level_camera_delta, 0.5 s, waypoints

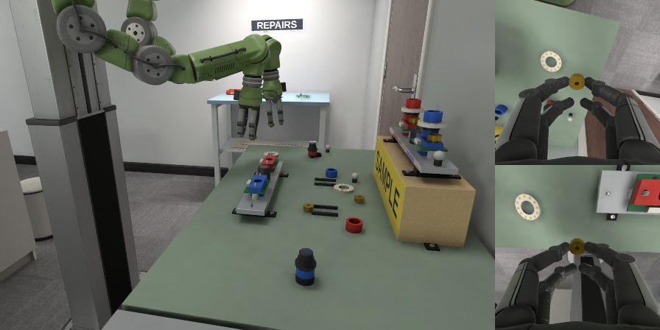R -5 259 1062, -11 99 3, -16 1 -99, 19, tips 19 -18 146, 18 17 146, -18 9 144, -18 -9 144. L 100 254 1224, 12 99 0, 5 -1 100, 20, tips 19 16 147, 18 -19 147, -18 -13 145, -18 12 145. Base. Camera 366, -1 33 95, 100 2 0

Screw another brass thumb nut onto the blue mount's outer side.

R501494345499486502485t500505498i500494498m500501500r500499500 L480500354500430499485t500495498i500507498m500501499r500499500 B500500500
